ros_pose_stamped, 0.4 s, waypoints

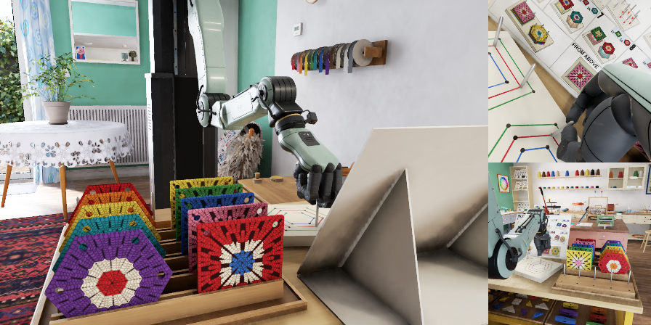R 638 16 70, 0 0 -100, 100 4 0, 0, tips 22 43 129, 25 66 131, 8 52 85, -13 49 76. Camera 1164 -453 304, -85 48 -20, 49 87 2
pose: {position: {x: 0.6377, y: 0.0156, z: 0.0697}, orientation: {x: -0.694, y: -0.720, z: -0.002, w: 0.001}}
gripper: {position: 0.0000}
thumb: {thumb_x: 0.0220, thumb_y: 0.0431, thumb_z: 0.1292}
index: {index_x: 0.0247, index_y: 0.0664, index_z: 0.1311}
middle: {middle_x: 0.0079, middle_y: 0.0523, middle_z: 0.0849}
ring: {ring_x: -0.0134, ring_y: 0.0494, ring_z: 0.0755}

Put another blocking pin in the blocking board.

pose: {position: {x: 0.6377, y: 0.0156, z: 0.0695}, orientation: {x: -0.694, y: -0.720, z: -0.001, w: 0.001}}
gripper: {position: 0.0052}
thumb: {thumb_x: 0.0220, thumb_y: 0.0374, thumb_z: 0.1292}
index: {index_x: 0.0237, index_y: 0.0741, index_z: 0.1310}
middle: {middle_x: 0.0079, middle_y: 0.0523, middle_z: 0.0878}
ring: {ring_x: -0.0134, ring_y: 0.0484, ring_z: 0.0785}
